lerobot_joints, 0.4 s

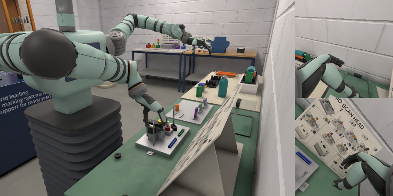R joints 93 36 -92 120 83 -103 146, 410 -17 156, 0 0 -100, 100 -7 0, 44, tips 13 11 105, 20 67 105, 5 68 105. L joints 76 130 -89 111 -45 22 -158, 408 513 340, 49 -59 -64, -77 -64 0, 81, tips 13 9 104, 18 -86 105, 4 -88 105. Torso joints 317. Base. Camera 682 -500 469, -49 80 -36, 86 52 -2
{"right_j1.pos": 93.5, "right_j2.pos": 35.9, "right_j3.pos": -91.6, "right_j4.pos": 119.9, "right_j5.pos": 82.7, "right_j6.pos": -102.8, "right_j7.pos": 146.2, "right_grip.pos": 54, "right_thumb_x.pos": 12.7, "right_thumb_y.pos": 11.1, "right_thumb_z.pos": 104.7, "right_index_x.pos": 19.8, "right_index_y.pos": 67.5, "right_index_z.pos": 105.0, "right_middle_x.pos": 5.1, "right_middle_y.pos": 67.6, "right_middle_z.pos": 105.4, "left_j1.pos": 75.6, "left_j2.pos": 130.1, "left_j3.pos": -88.6, "left_j4.pos": 111.4, "left_j5.pos": -45.0, "left_j6.pos": 21.5, "left_j7.pos": -158.4, "left_grip.pos": 100, "left_thumb_x.pos": 13.0, "left_thumb_y.pos": 8.6, "left_thumb_z.pos": 103.5, "left_index_x.pos": 17.9, "left_index_y.pos": -85.9, "left_index_z.pos": 105.3, "left_middle_x.pos": 3.6, "left_middle_y.pos": -87.7, "left_middle_z.pos": 105.2, "t1.pos": 317.1, "forward.pos": 0.0, "left.pos": 0.0, "turn_left.pos": 0.0}

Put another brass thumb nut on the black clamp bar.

{"right_j1.pos": 88.8, "right_j2.pos": 45.0, "right_j3.pos": -90.8, "right_j4.pos": 123.5, "right_j5.pos": 74.3, "right_j6.pos": -95.5, "right_j7.pos": 133.9, "right_grip.pos": 55, "right_thumb_x.pos": 12.8, "right_thumb_y.pos": 10.9, "right_thumb_z.pos": 104.7, "right_index_x.pos": 19.5, "right_index_y.pos": 68.0, "right_index_z.pos": 105.0, "right_middle_x.pos": 5.1, "right_middle_y.pos": 67.7, "right_middle_z.pos": 105.4, "left_j1.pos": 75.6, "left_j2.pos": 130.1, "left_j3.pos": -88.5, "left_j4.pos": 111.4, "left_j5.pos": -45.0, "left_j6.pos": 21.5, "left_j7.pos": -158.3, "left_grip.pos": 100, "left_thumb_x.pos": 12.9, "left_thumb_y.pos": 8.6, "left_thumb_z.pos": 103.5, "left_index_x.pos": 17.9, "left_index_y.pos": -87.5, "left_index_z.pos": 105.4, "left_middle_x.pos": 3.7, "left_middle_y.pos": -87.3, "left_middle_z.pos": 105.1, "t1.pos": 317.1, "forward.pos": 0.2, "left.pos": -0.1, "turn_left.pos": 0.0}
